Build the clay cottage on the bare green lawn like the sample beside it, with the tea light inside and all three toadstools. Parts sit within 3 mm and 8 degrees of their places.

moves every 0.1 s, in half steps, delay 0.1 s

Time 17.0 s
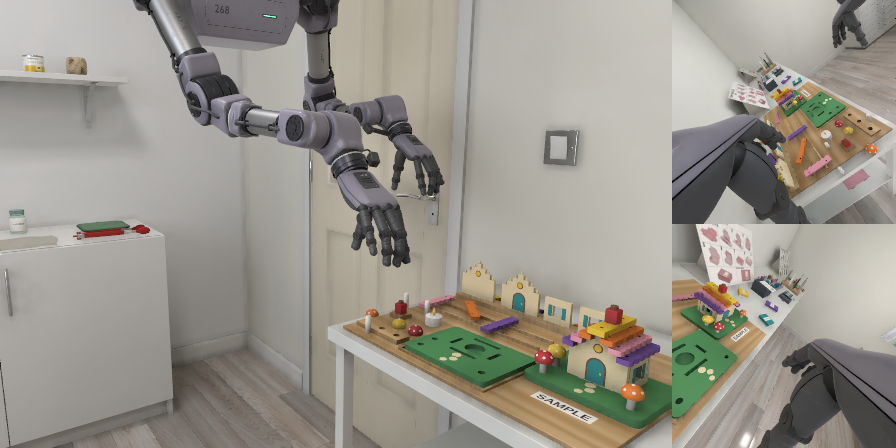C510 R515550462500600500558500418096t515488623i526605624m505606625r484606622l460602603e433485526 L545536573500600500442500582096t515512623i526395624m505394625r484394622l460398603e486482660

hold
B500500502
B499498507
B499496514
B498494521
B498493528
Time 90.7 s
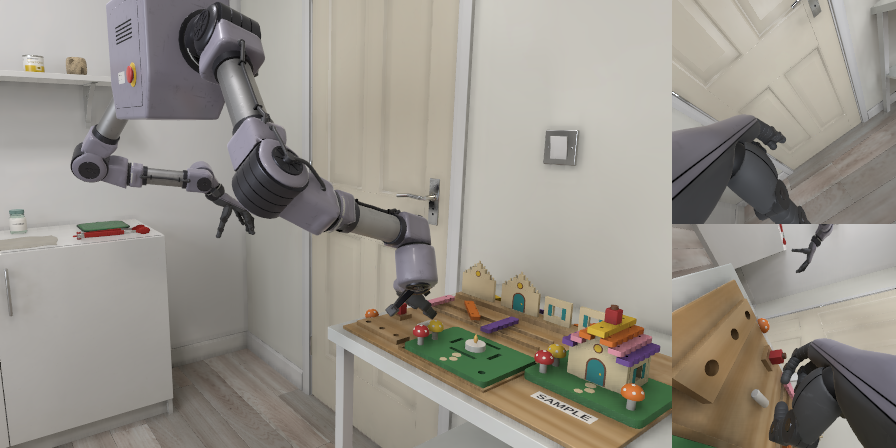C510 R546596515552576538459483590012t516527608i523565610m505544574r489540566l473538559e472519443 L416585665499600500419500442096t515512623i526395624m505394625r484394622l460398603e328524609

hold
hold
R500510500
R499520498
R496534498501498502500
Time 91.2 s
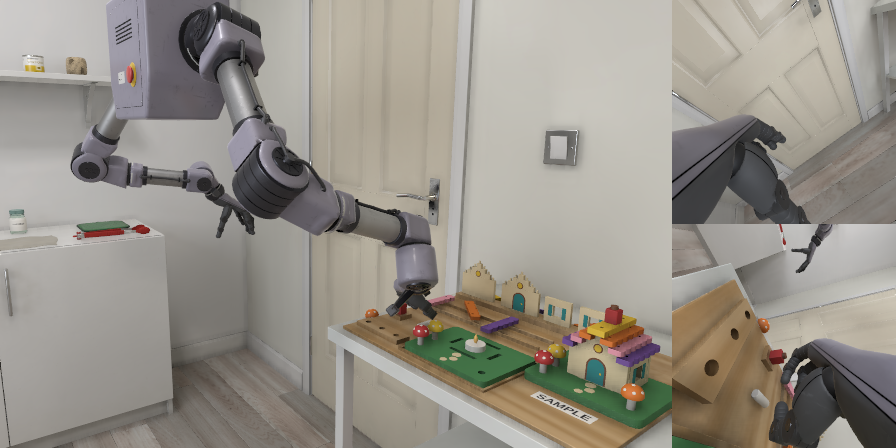C510 R546596515552577538459483590012t516527608i523565610m505544574r489540566l473538559e472519444 L416585665499600500419500442096t515512623i526395624m505394625r484394622l460398603e328524609

R493538495
R496534498
R501524502
R505516503
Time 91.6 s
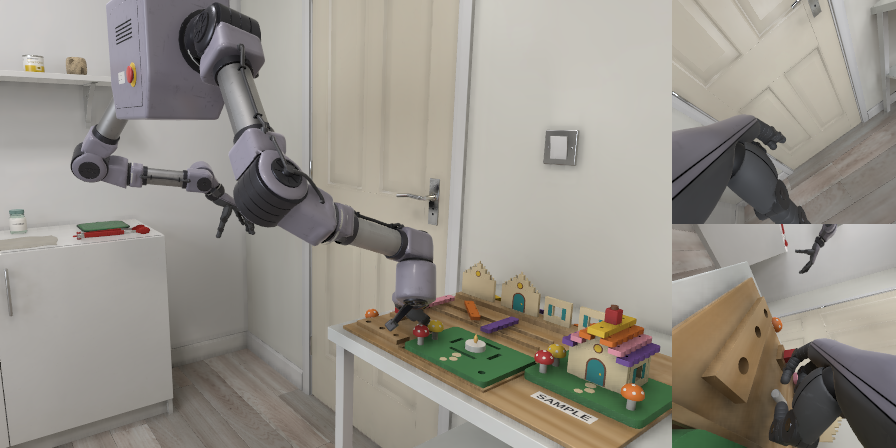C510 R545603514551577539459482589012t516527608i523565610m505544574r489540566l473538559e472523448 L416585665499600500419500442096t515512623i526395624m505394625r484394622l460398603e328524609

R505508503
R503506503
R503504503
Rt500498502
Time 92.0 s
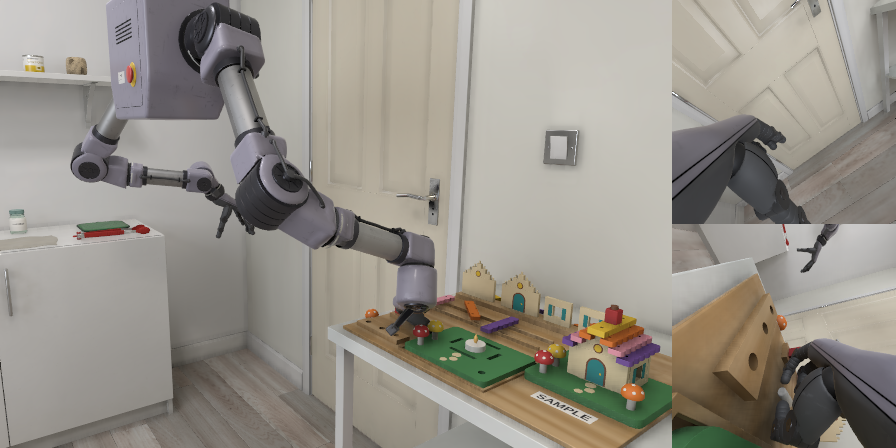C510 R546605514551577539459482589011t515528607i523566610m505544574r489540566l473538559e472525450 L416585665499600500419500442096t515512623i526395624m505394625r484394622l460398603e328524609

hold
Rt500499503i500498500
R501502502t500503502i499495500
R501502502500500500500
R500502503t501503501i500495500
Ri500495500
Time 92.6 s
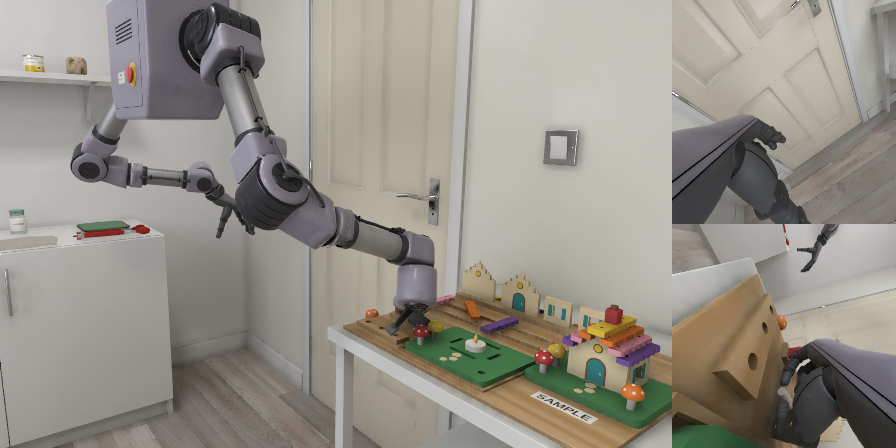C510 R546605514551577539459482589007t515531608i522562610m505544574r489540566l473538559e472525450 L416585665499600500419500442096t515512623i526395624m505394625r484394622l460398603e328524609

Rt501503500i500495500
Rt501503500i500495500
Rt500504500i499494500
Rt500504500
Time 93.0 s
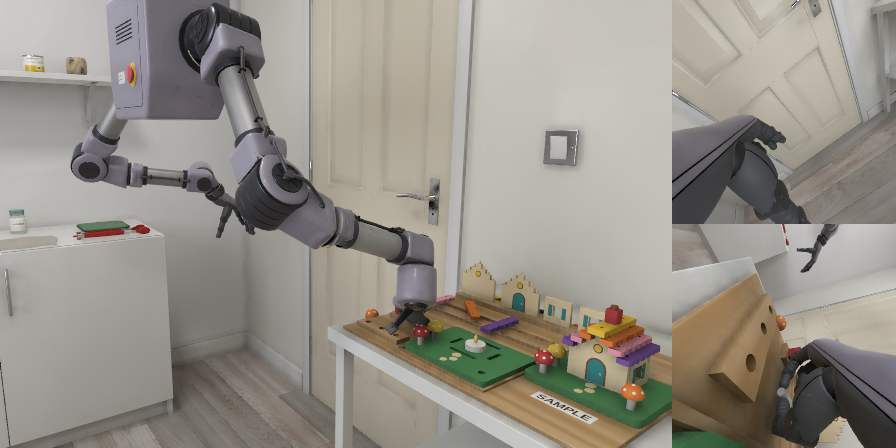C510 R545605515551577539459482589002t515533609i522558610m505544574r489540566l473538559e472525450 L416585666499600500419500442096t515512623i526395624m505394625r484394622l460398603e328524609

Rt500500499i500499499
Rt501502498i500497497m500500499r500500499l500500499
Rt501503498i500495497m500500497r500500497l500500497
hold
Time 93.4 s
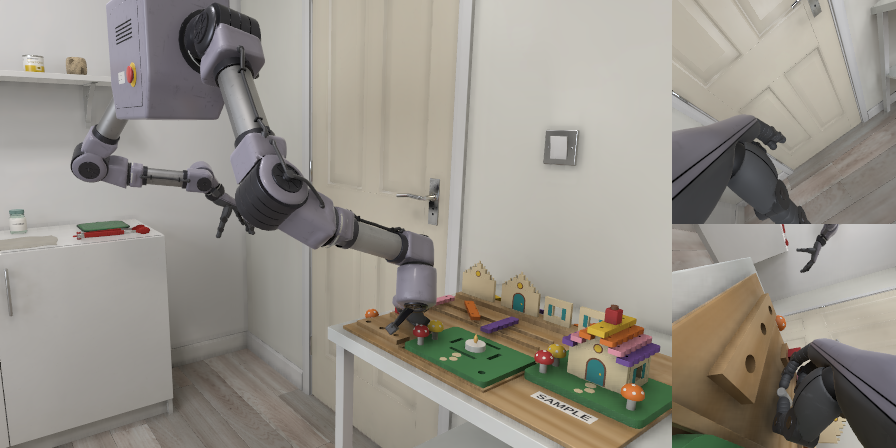C510 R546605515551577539459482589001t515534608i522557609m505544574r489540566l473538559e472525450 L416585666499600500419500442096t515512623i526395624m505394625r484394622l460398603e328524609

Rm500500497r500500497l500500498
Rm500500497r500500497l500500498
R500496497m500500497l500500498
R502488496498502501500m500500497r500500497l500500498
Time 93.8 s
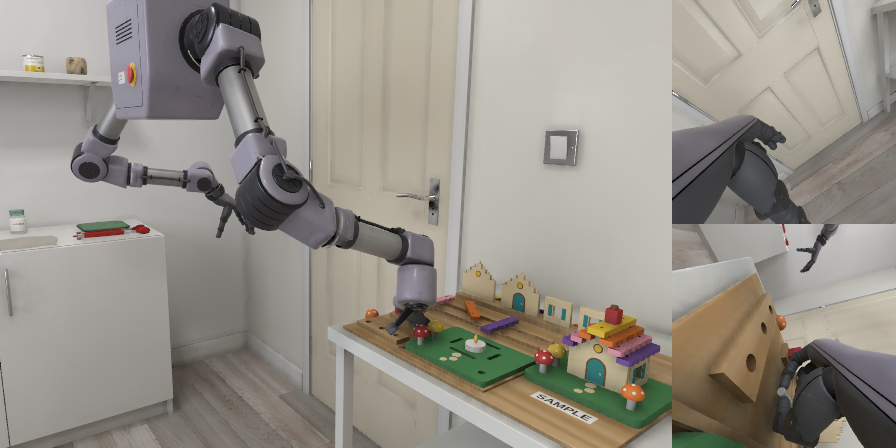C510 R546605515551577539459482589001t515534608i522557609m505544570r489540562l473538556e472525450 L416585666499600500419500442096t515512623i526395624m505394625r484394622l460398603e328524609

R504466492495512507500m500500497r500501498l500501498
R504446486490526516500t501502499i500498499l500501499
R510442471486540527500m500501500r500501500l500501500
R515452459484550534500m500500501r500500501
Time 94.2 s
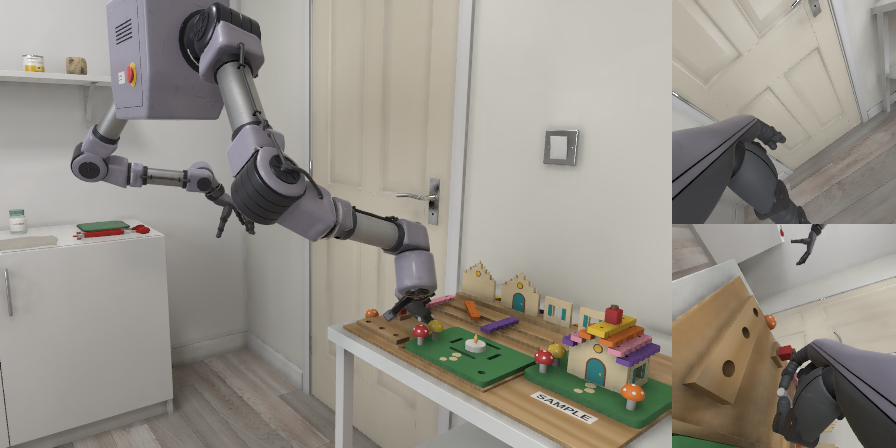C510 R546598512549583529471484594001t515534608i522556609m505544566r488541559l473538553e471518442 L416585665499600500419500442096t515512623i526395624m505394625r484394622l460398603e328524609

R520464449487558540500i500497499l500500501
R521474448491560542500t500503499
R520484446496560542500
R520490446499558543500t501504499i500496498m500500499r500501499l500501499
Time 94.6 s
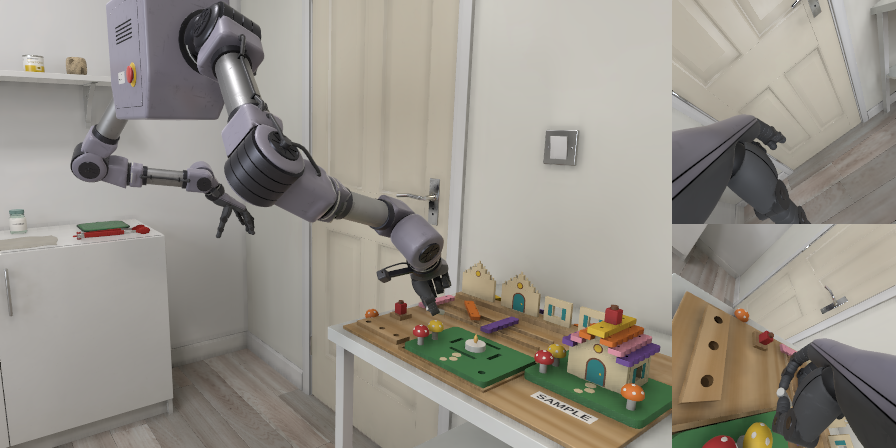C510 R550591501529596505514491599001t515534608i522556610m505544567r488541560l473539554e472511436 L416585665499600500419500442096t515512623i526395624m505394625r484394622l460398603e328524609

R520494446502558543500t501504499
R521492448508558543500t501502500i500497499
R522494445512558542500m500500501r500500501l500500501
R519494442515558540500r500499501l500499501
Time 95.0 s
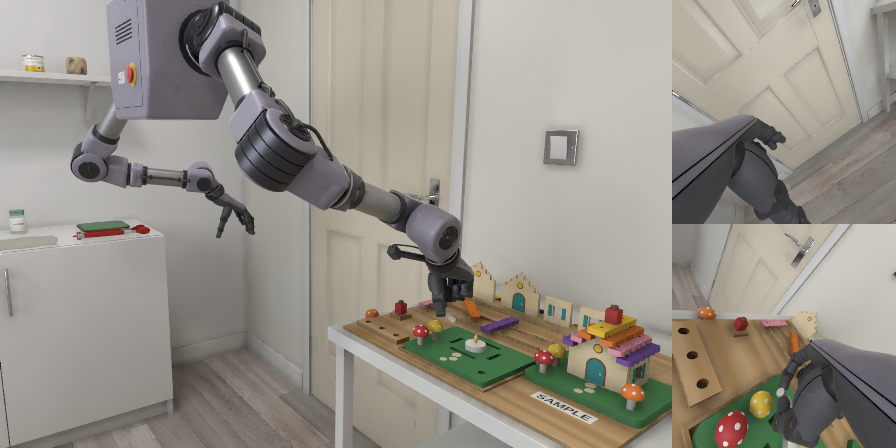C510 R552590491503600501550498587001t515534608i522556610m505544566r488542559l472539553e476506434 L416585665499600500419500442096t515512623i526395624m505394625r484394622l460398603e328524609

R518494443520558536500
R518496443524558535500
R518496440528558534500
R516496439530556530500
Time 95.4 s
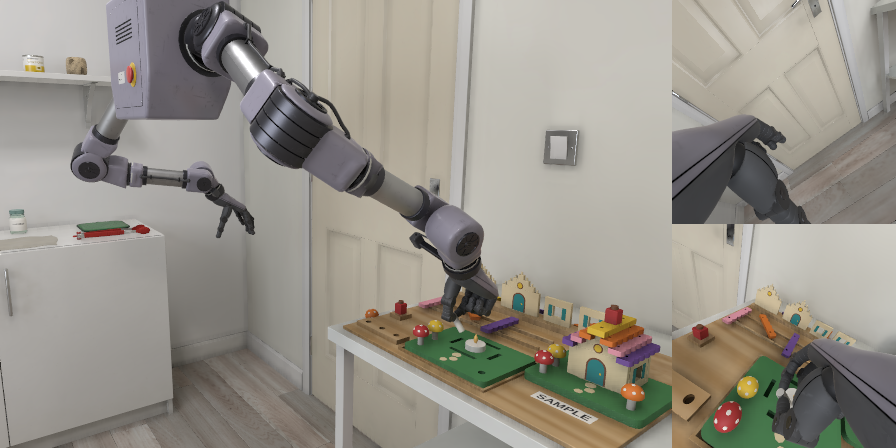C510 R556588479477595522583507555001t515534609i522556610m505544567r488541560l473539554e483496431 L416585665499600500419500442096t515512623i526395624m505394625r484394622l460398603e328524609

R514496433533558527500
R514500430536560524500
R514506430540558519500
R513514432541556515500
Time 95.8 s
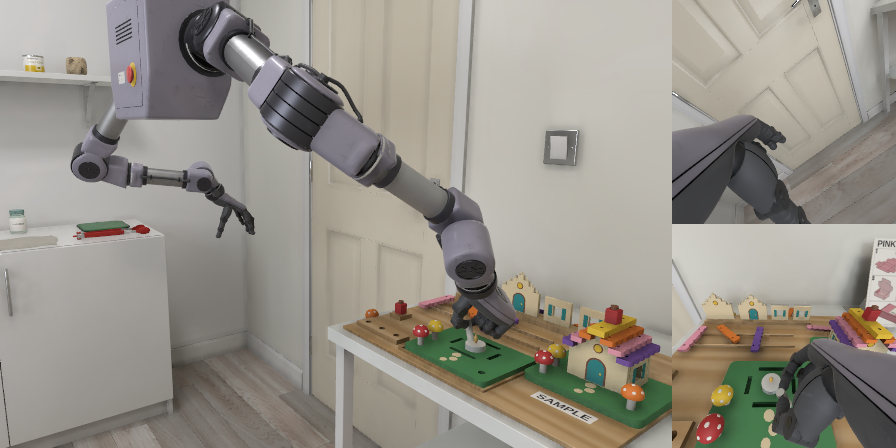C510 R559588468475583549596514524001t515534609i522556610m505544567r488541560l473539554e485493431 L416585665499600500419500442096t515512623i526395624m505394625r484394622l460398603e328524609

R509532440535550510500
R505546459529540507500
R500542482517522504500
R500524497506508500500
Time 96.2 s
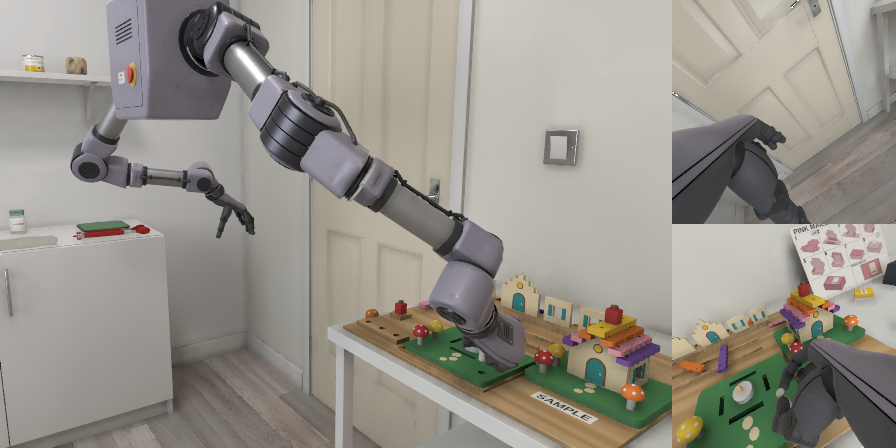C510 R562592457491566575598520494001t515534609i522556610m505544567r488541560l473539554e484503436 L416585665499600500419500442096t515512623i526395624m505394625r484394622l460398603e328524609

R502508499
hold
hold
hold
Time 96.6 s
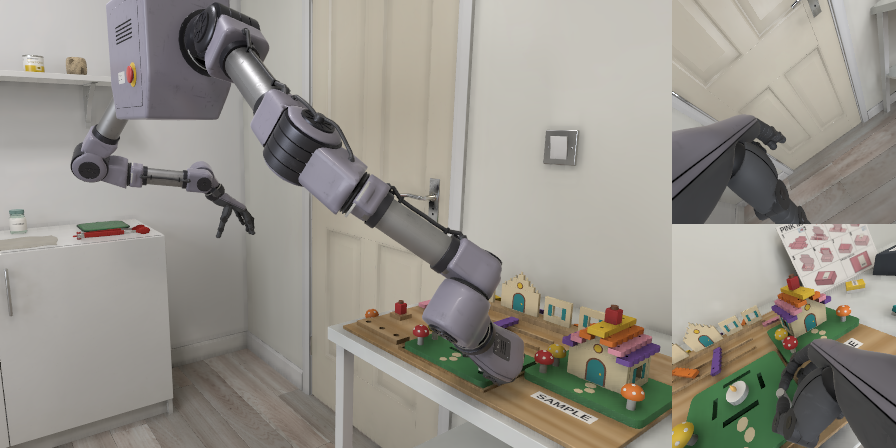C510 R562596456493564577597521491001t515534609i522556610m505544567r488541560l473539554e485506438 L416585665499600500419500442096t515512623i526395624m505394625r484394622l460398603e328524609

R502500499
hold
hold
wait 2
R499500498500500497500
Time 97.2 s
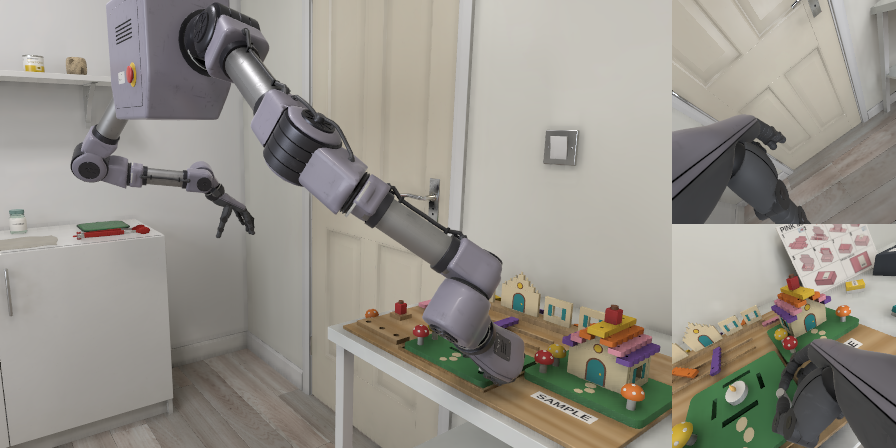C510 R562596456493564576598520491001t515534609i522556610m505544567r488541560l473539554e485506438 L416585665499600500419500442096t515512623i526395624m505394625r484394622l460398603e328524609

hold
R497502500500500494500
hold
R498504501
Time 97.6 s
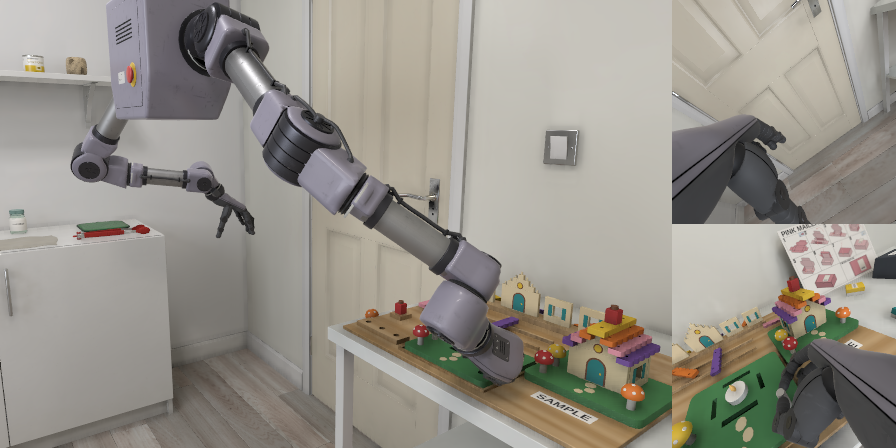C510 R561596456495564577598517492001t515534609i522556610m505544567r488541560l473539554e484506438 L416585665499600500419500442096t515512623i526395624m505394625r484394622l460398603e328524609

R500504500
R500506500
R500508500
R500510500
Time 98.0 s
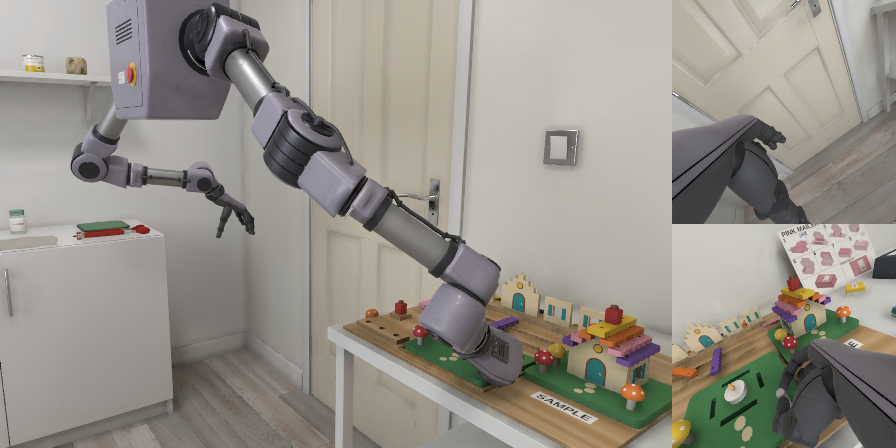C510 R561597456495564577598517492001t515534609i522556610m505544567r488541560l473539554e485508440 L416585665499600500419500442096t515512623i526395624m505394625r484394622l460398603e328524609

R500510500
R500510500
R500508500
R500504500
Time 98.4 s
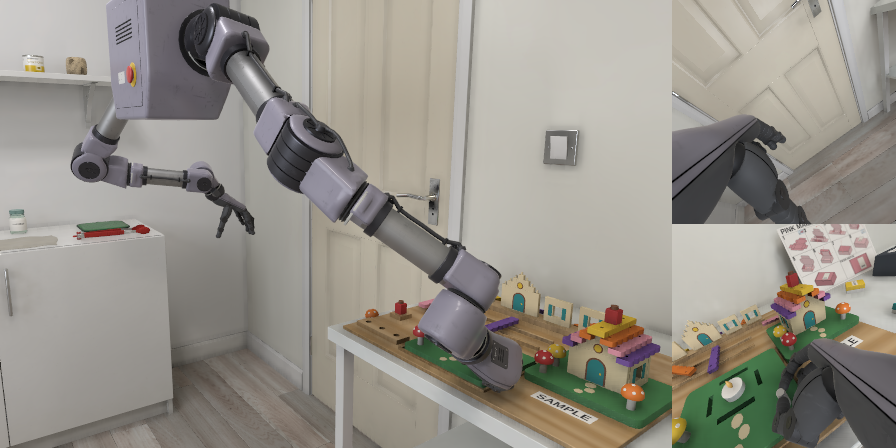C510 R561599456495564577598517492001t515534609i522556610m505544567r488541560l473539554e486509442 L416585665499600500419500442096t515512623i526395624m505394625r484394622l460398603e328524609

R500502500
hold
hold
R500500500t500502499i500499499
Rt499500500i500499500
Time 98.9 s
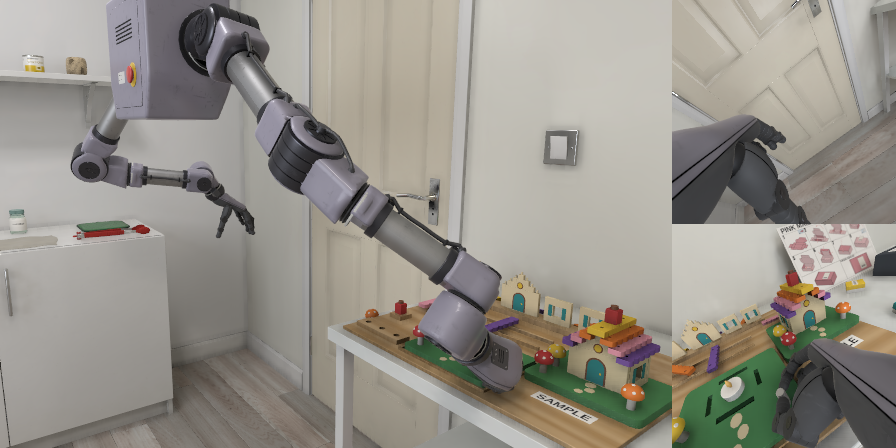C510 R561599456495564577598517492001t516534609i522556610m505544567r488541560l473539554e486510442 L416585665499600500419500442096t515512623i526395624m505394625r484394622l460398603e328524609

R500498500t500499500i500501500
hold
Rt500499500i500501500
R500500500t500498500i500502500
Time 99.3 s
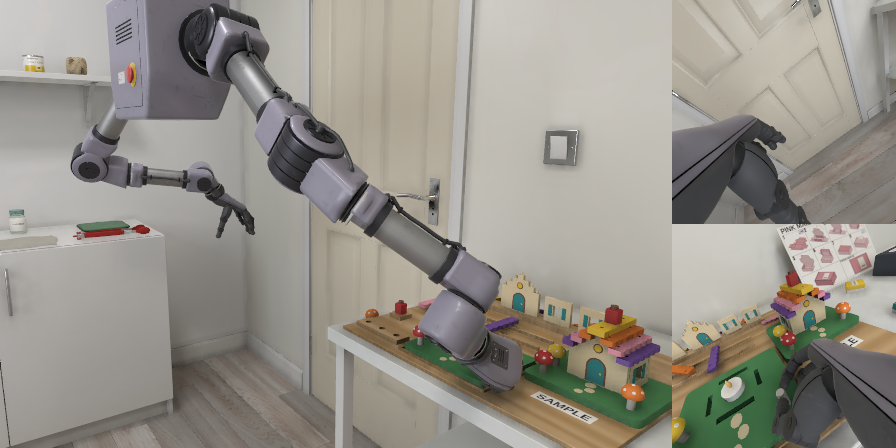C510 R561599456495564577598517492003t515532609i522557610m505544567r488541560l473539554e486509442 L416585665499600500419500442096t515512623i526395624m505394625r484394622l460398603e328524609

Rt500495500i500505500
Rt501494500i501507500m500500503r500499503l500499503
Rt500497500m500500505r500499505l500499504
R500498500m500500505
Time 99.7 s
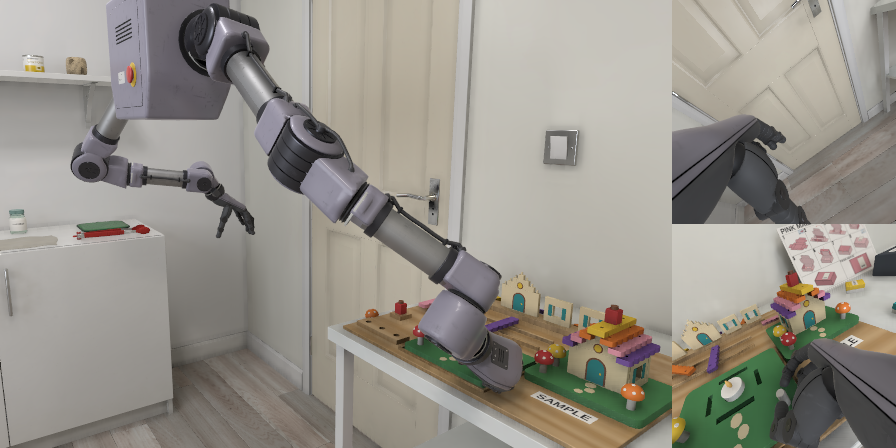C510 R561599456495564577598517492011t516527609i522564610m505544570r489540563l473538557e486509442 L416585665499600500419500442096t515512623i526395624m505394625r484394622l460398603e328524609

R500494500t500501500m500500504r500500503l500500502
R500480500i500500499
R502464499r500500501l500500501
R500454497
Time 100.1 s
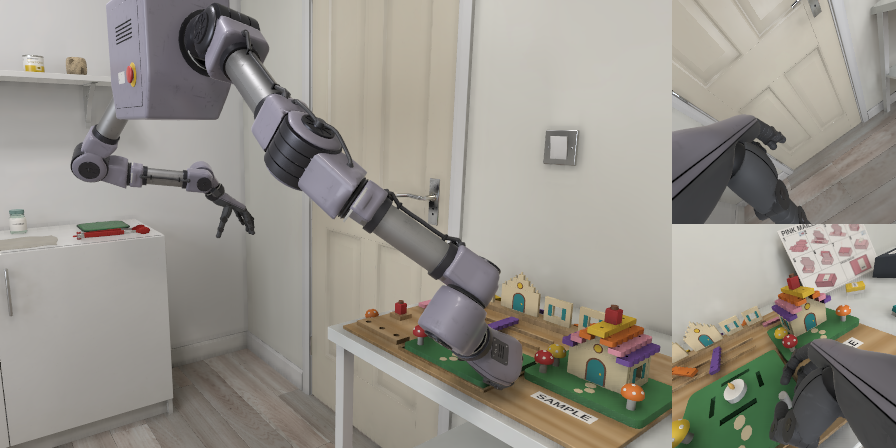C510 R561596456495564577598517491011t516528609i522564610m505544574r489540565l473538559e485508440 L416585666499600500419500442096t515512623i526395624m505394625r484394622l460398603e328524609

R500450500
R498460501
R500478500
R500490500
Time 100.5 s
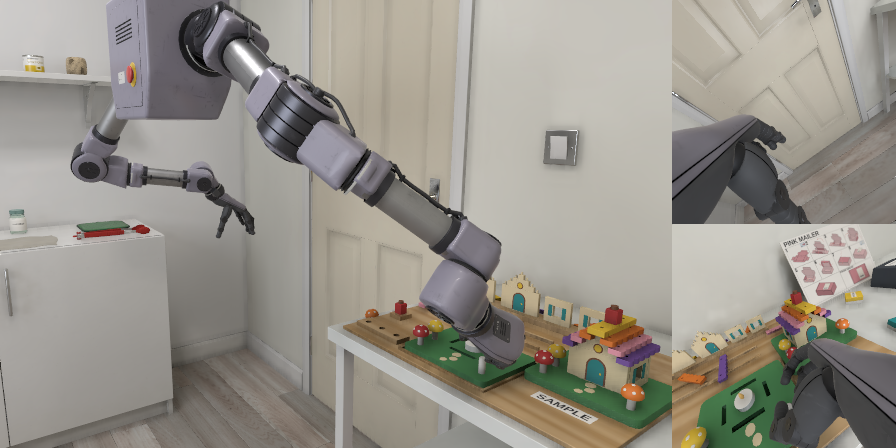C510 R561588456495564576598517491011t516528609i522564609m505544574r489540566l473538559e484498432 L416585665499600500419500442096t515512623i526395624m505394625r484394622l460398603e328524609

hold
hold
hold
Rt500499501i500502503m500500501
Rt499492509i501511512m500501514
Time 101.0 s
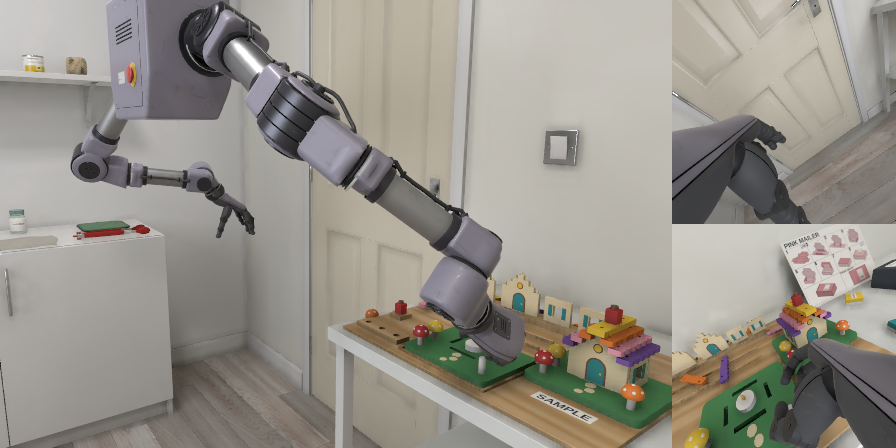C510 R561587456495564577598517492011t516528609i522564609m505544574r489540566l473538559e484496431 L416585665499600500419500442096t515512623i526395624m505394625r484394622l460398603e328524609

Rt499478515i502526516m500512534
Rt500470513i503535510m500542546
Rt501471505i503527502m500555534
Rm500543514
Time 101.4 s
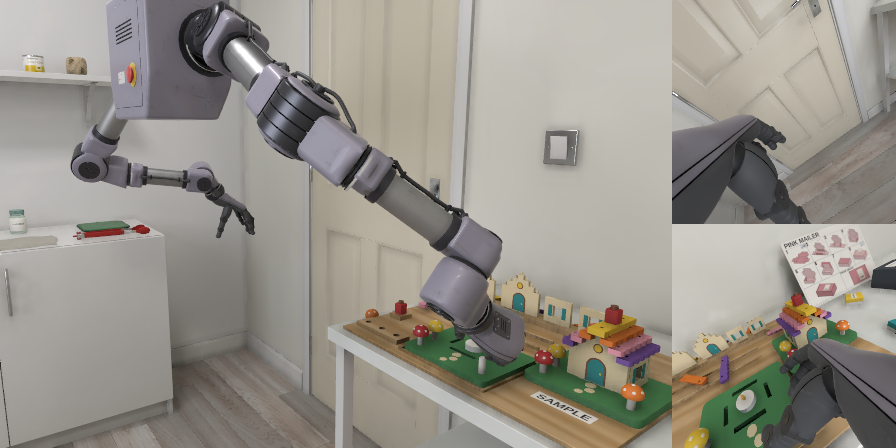C510 R561587456495564577598517492080t515497625i526602625m505581624r489540566l473538559e484496431 L416585665499600500419500442096t515512623i526395624m505394625r484394622l460398603e328524609

Rt500491498m500525501
hold
Rt500502500m500501500
R500500506t500507501i500496501m500493500
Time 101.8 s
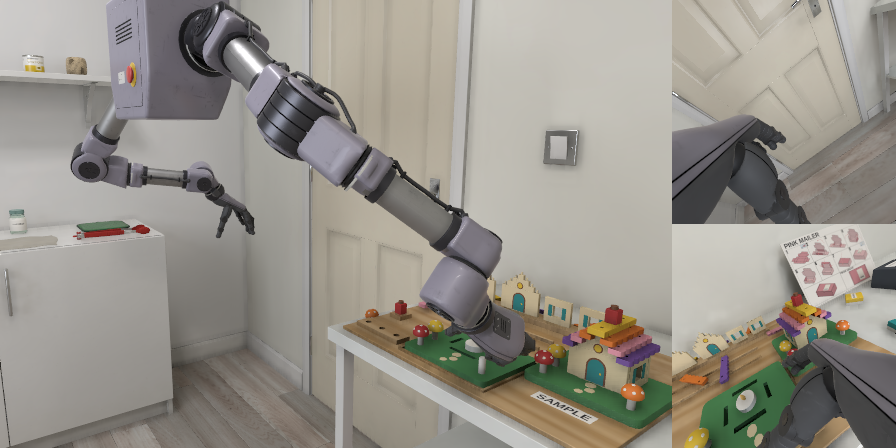C510 R561587456495564577598517492096t515489623i526605624m505605625r489540566l473538559e484496431 L416585665499600500419500442096t515512623i526395624m505394625r484394622l460398603e328524609

R499500511497498500500t500510501i499493501m500489500
R496498529493494501500t500511500i499491500m500489500
R492498556486486499500t500511500i499494499m500489500
R490498572482482500500t500511500i500496498m500489500
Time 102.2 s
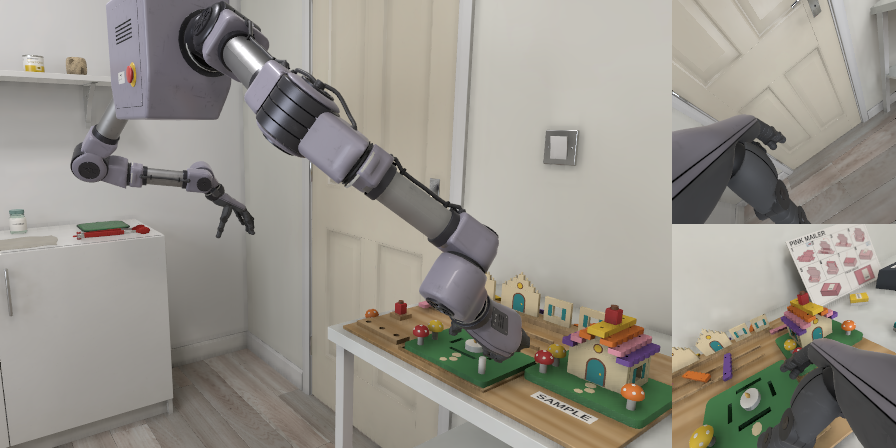C510 R560587462492568573598517495074t515503624i525593626m505590625r489540566l473538559e484494430 L416585665499600500419500442096t515512623i526395624m505394625r484394622l460398603e328524609

R490498572480480498500t500511500i500495499m500489500
R490498563480482498500t500511500i499493500m500490500
R491498560482482497500t500505500i499490500m500495500
R492498562482480497500t500503500i499490500m500495500
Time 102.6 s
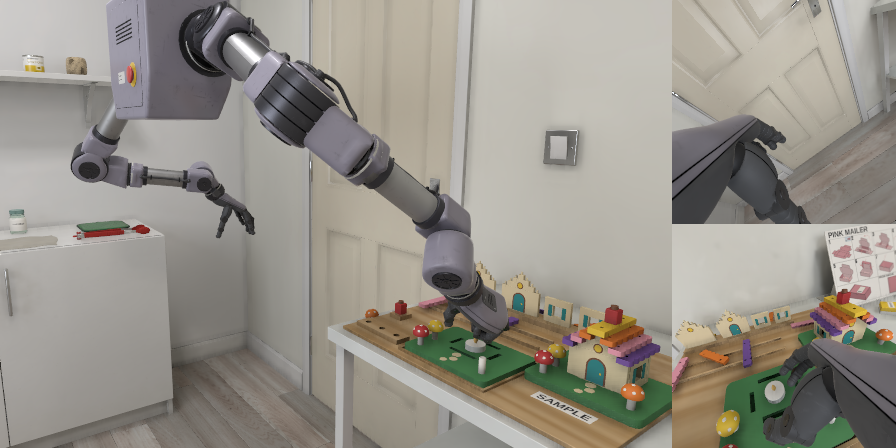C510 R558587475483577561599516507052t515515624i524585626m505578625r489540566l473538559e483492429 L416585665499600500419500442096t515512623i526395624m505394625r484394622l460398603e328524609

R492498562479480494500t500503500i499490500
R492496562478480492500i500495500
R489498564478478492500t499500500i500499500
R484498574472472492500t500504500i500498500m500497500r500500499l500500499
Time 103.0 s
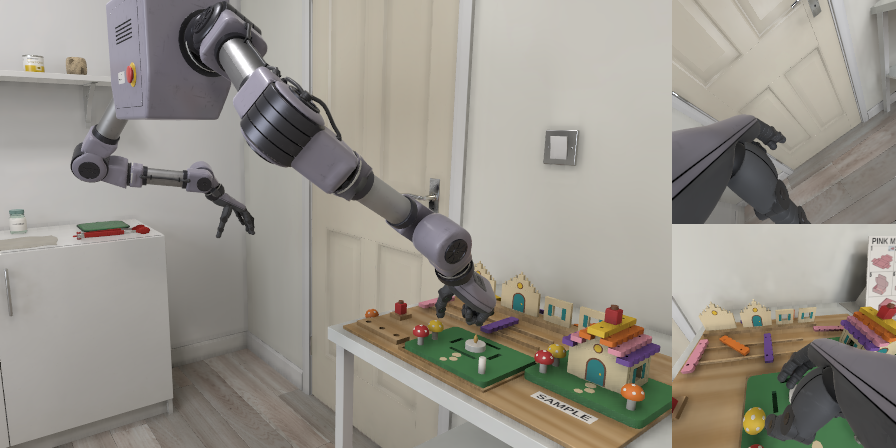C510 R556586486479585548597514517043t515517624i523576625m505575625r489540566l473538559e478498430 L416585665499600500419500442096t515512623i526395624m505394625r484394622l460398603e328524609

R469500597464462486500t500501500m500499500r500500501l500500501
R451498615456454479500t500503500m500499500r500500501l500500501
R433498616454452473500t499500500m500501500
R422498606457452471500t500499500m500501500
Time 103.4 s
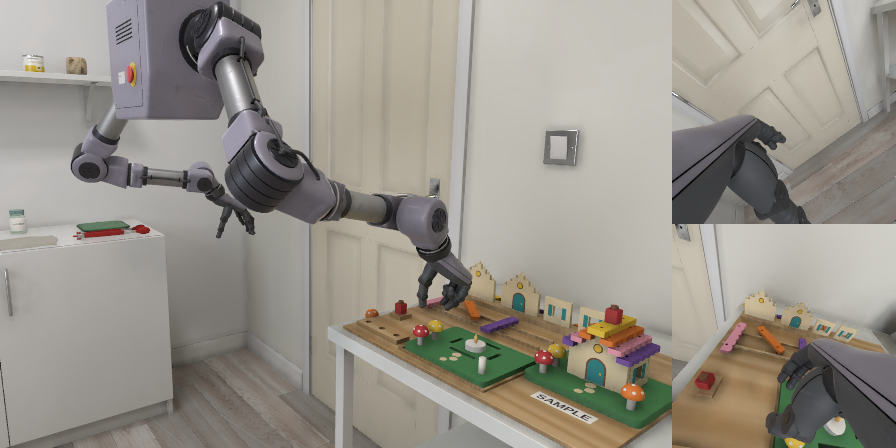C510 R548587505480596518591511541040t515519624i523575625m505574625r489540566l473538560e470516440 L416585665499600501419500442096t515512623i526395624m505394625r484394622l460398603e328524609

R409500597459452470500t500499500
R407502592464456470500
R404508591470460470500
R414518581475466474500
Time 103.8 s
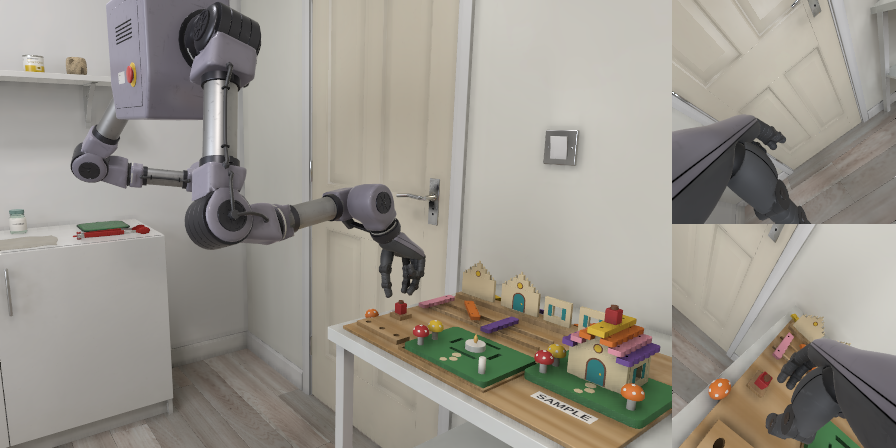C510 R530587524502599488575507566041t515519624i523574625m505574625r489540566l473538560e447538466 L416585665499600501419500442096t515512623i526395624m505394625r484394622l460398603e328524609

R436532557482476481500
R460538534488484489500
R483532514
R495518504499496498500
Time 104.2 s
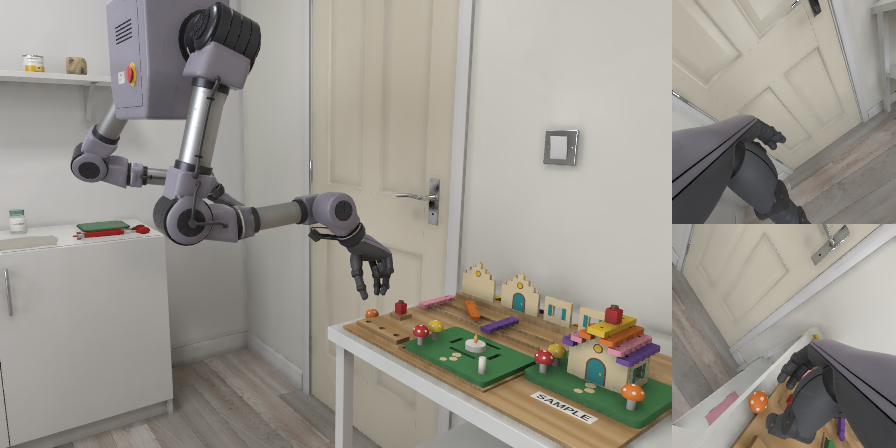C510 R518593534516596478565506576041t515519624i523574625m505574625r489540566l473538560e424542492 L416585665499600501419500442096t515512623i526395624m505394625r484394622l460398603e328524609

hold
hold
hold
R502510499
R502520499
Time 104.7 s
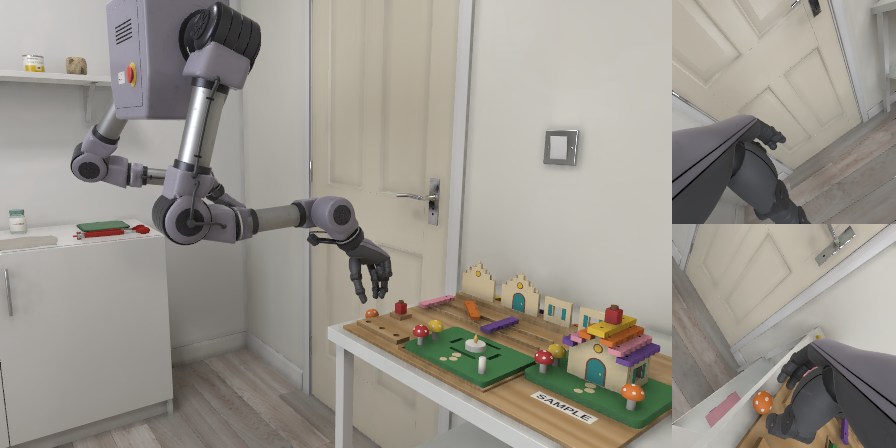C510 R519594534517596478564506576041t515519624i523574625m505574625r489540566l473538560e424542492 L416585665499600500419500442096t515512623i526395624m505394625r484394622l460398603e328524609

R498532501
R497536503
R498532501
R502524499
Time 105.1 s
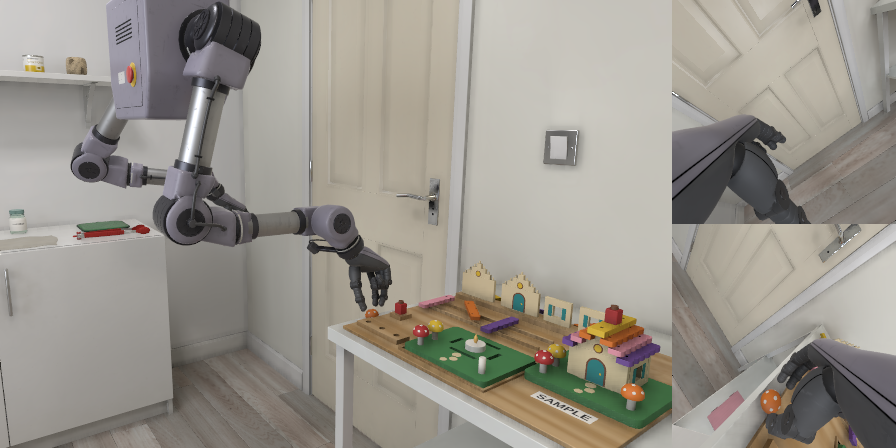C510 R518600534517596478564506576041t515519624i523574625m505574625r489540566l473538560e424542492 L416585665499600500419500442096t515512623i526395624m505394625r484394622l460398603e328524609

R503516497
R502510499
R499506498
Ri500501500
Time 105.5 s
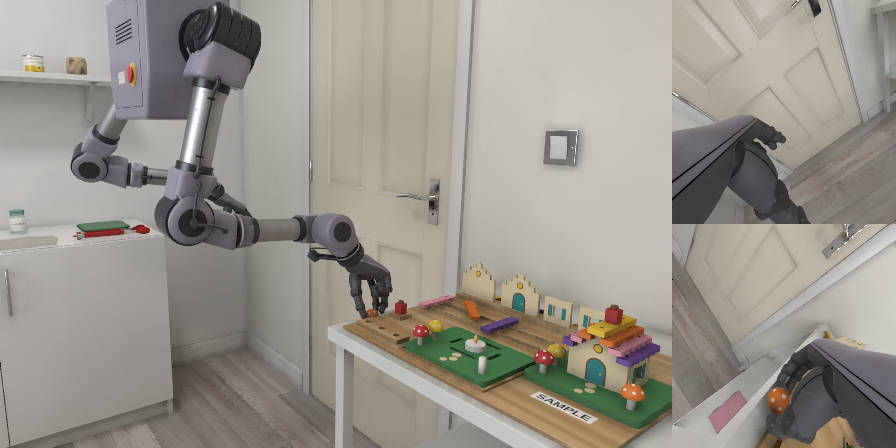C510 R519603534517596478564506576041t515519624i523574625m505574625r489540566l473538560e425542491 L416585665499600500419500442096t515512623i526395624m505394625r484394622l460398603e328524609

hold
R499504498
Rt500502500i500499500m500498500
Rt500505500i500495500m500495500
Rt500509500i499492500m500492500
Rt500511500i499489500m500490500
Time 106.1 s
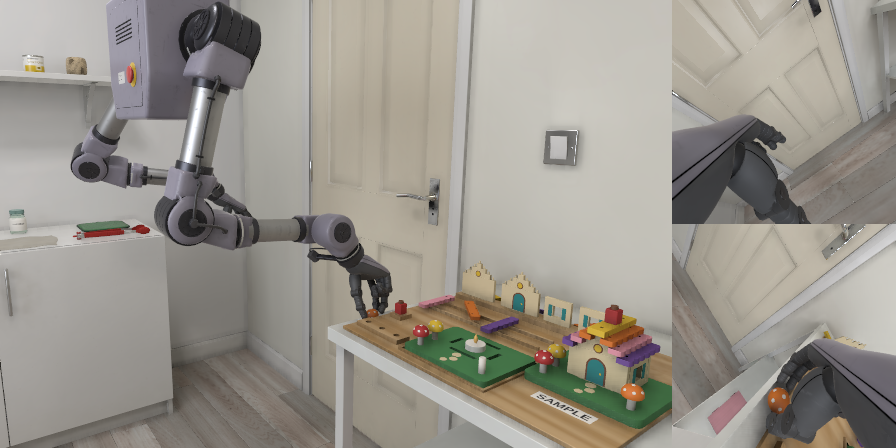C510 R519603534517596479564505576035t515522624i523573625m505571625r489540566l473538560e425542491 L416585666499600500419500442096t515512623i526395624m505394625r484394622l460398603e328524609

Rt500509500i499492500m500495500
Rt500498500i499494500m500500499
Rt500503499i500498499m500497499r500500499l500500499
Rt501508497i500496498m500495498r500500497l500500498
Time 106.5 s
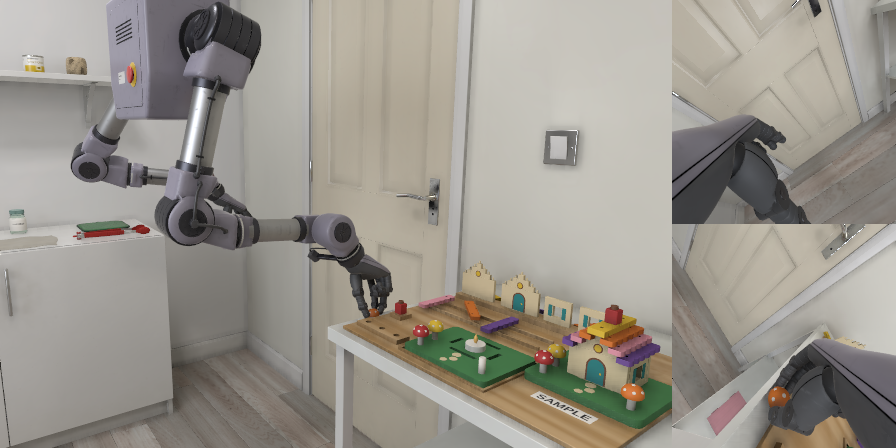C510 R519603535517596479564505576026t515526625i522567626m505567626r489540566l473538560e425542491 L416585666499600500419500442096t515512623i526395624m505394625r484394622l460398603e328524609

Rt501512497m500494498l500500497
Ri500496499r500500497
Ri500495499r500500497l500500498
Rr500500497l500500498
